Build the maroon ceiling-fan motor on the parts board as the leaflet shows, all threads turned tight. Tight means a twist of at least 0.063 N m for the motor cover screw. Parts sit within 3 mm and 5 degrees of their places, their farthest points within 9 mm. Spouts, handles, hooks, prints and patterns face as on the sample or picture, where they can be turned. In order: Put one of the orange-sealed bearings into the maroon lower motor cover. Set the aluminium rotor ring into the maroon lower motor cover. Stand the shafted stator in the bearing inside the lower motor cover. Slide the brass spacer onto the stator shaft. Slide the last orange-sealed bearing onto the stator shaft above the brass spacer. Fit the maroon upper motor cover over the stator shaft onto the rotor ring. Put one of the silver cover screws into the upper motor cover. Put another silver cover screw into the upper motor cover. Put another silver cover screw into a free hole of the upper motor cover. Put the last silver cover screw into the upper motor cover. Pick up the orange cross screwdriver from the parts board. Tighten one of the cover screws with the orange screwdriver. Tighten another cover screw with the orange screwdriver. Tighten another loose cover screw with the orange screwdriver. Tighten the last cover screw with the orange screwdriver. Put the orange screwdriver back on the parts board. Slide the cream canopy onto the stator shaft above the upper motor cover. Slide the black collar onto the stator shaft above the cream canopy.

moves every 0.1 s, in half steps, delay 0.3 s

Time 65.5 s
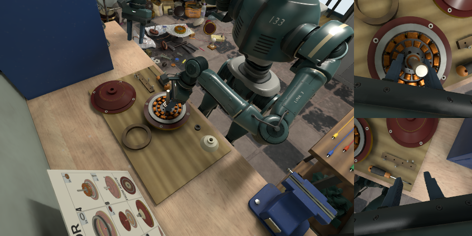C555 R463623435488594468406500535044e499589519 L500649370458591498495500600039e578615323

R498478498 L502480500500500500505
R495460489498504500524 L508460499
R478472458498510502500 L537454494500502498500
R461500424498514502500 L566454484500504496500
R455526409496514502500 L578458465500504496500
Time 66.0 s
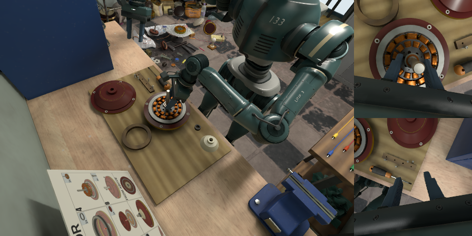C555 R462619434488594468406500535044e499589518 L500645371458591498495500600044e578614323

R454542411496512502500 L579464447500504496500
R456550413496512502500 L573468433500506496500
R456556413496512504500 L566474422500506496500
R456562417496512504500 L559480413500506496500
R459566424496514502500 L553482411498504496500
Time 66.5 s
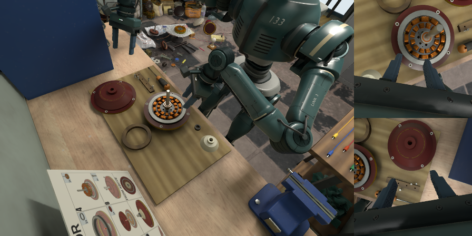C555 R451623413483593466411501546068e489593500 L519633362461592500499500600044e588610313

R466574436498512502500 L551482411498504496500
R474578453498510504500 L551482409500504496500
R484566474496508504500 L551482409500504496500
R493548489498506502500 L549482412500506498500
R496528498 L546484420498506498500
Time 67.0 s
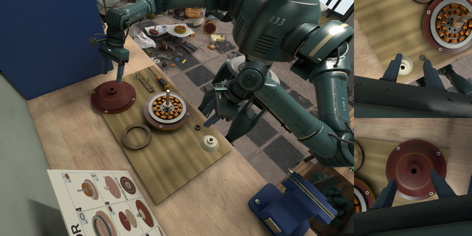C555 R441642393478592466417501556068e484601480 L534627337464593501503500600044e613604302

R500514498 L541488428498504496500
L529490447
L517494468
L508498485
L503500494
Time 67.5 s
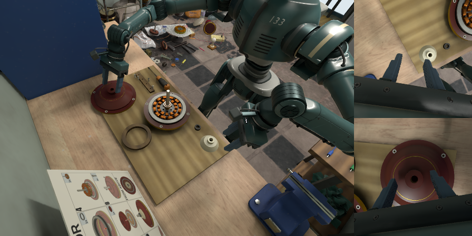C555 R440651390476591466419500559068e485605476 L547623315466594503508500600044e634598301

hold
L500500500
R500502502
R500508502
R500516500498500500500
R500518500
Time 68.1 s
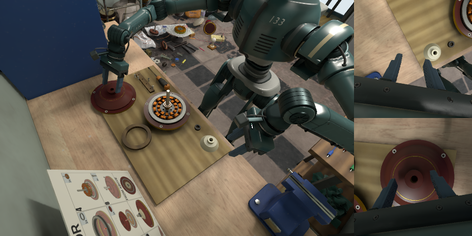C555 R440651390476591466419500559068e485606477 L548622312466594502508500600044e637596301

R500516502
hold
R500502500
R500500500500502500461
hold
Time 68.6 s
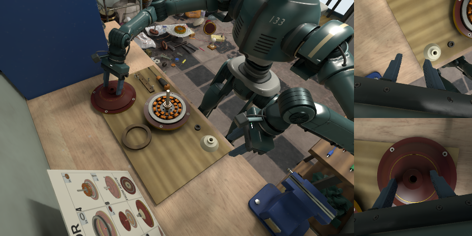C555 R440655391476591466419501559068e486607477 L548622312466594502508500600044e637596301

hold
hold
hold
hold
hold
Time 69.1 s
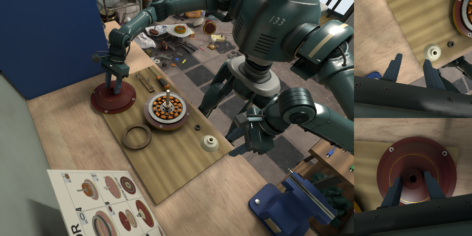C555 R440655391476591466419501559041e486607477 L548622312466594502508500600044e637596301

hold
R500486500
R502466500
R508436497
R519416494
R537408488500502502500
R554412483
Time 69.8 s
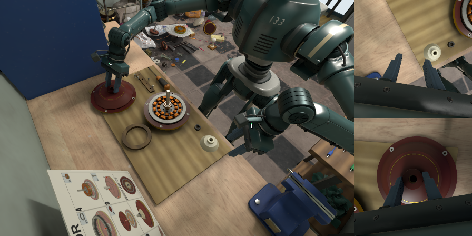C555 R440652391476591466419501559039e486606477 L548623312466594502508500600044e637597301

R568422479500502500500e493468491
R579432474e494470483
R585438470500502500500
R587442470
R587444470498502500500
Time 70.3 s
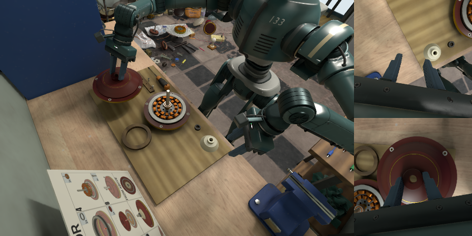C555 R451630387475591467421500561039e483598476 L548622312466594502508500600044e637597301

R587446470
R587446470500502500500
R587450470
R591470471500502500500
R589498471500504500500e507480452
